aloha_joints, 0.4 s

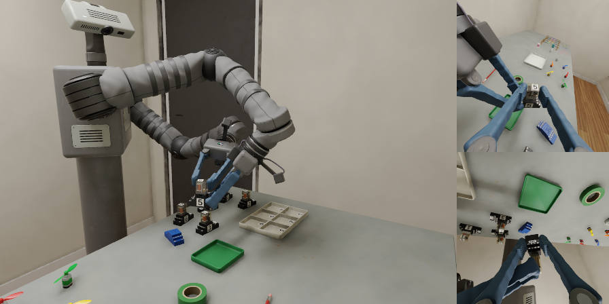R joints 108 -16 123 101 15 104 101, 351 -382 155, -55 25 -80, -37 -93 -3, 29. L joints 47 -16 -56 76 111 -87 -21, 325 -358 198, -50 -76 -41, -86 50 11, 27. Camera 222 -1122 444, 21 95 -21, 98 -22 0
[0.820, -0.287, -0.973, 1.325, 1.939, -1.520, -0.375, 0.22, 1.884, -0.278, 2.142, 1.755, 0.260, 1.821, 1.764, 0.23]

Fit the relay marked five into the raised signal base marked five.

[0.827, -0.288, -0.973, 1.328, 1.941, -1.522, -0.366, 0.00, 1.885, -0.276, 2.144, 1.751, 0.253, 1.825, 1.764, 0.00]
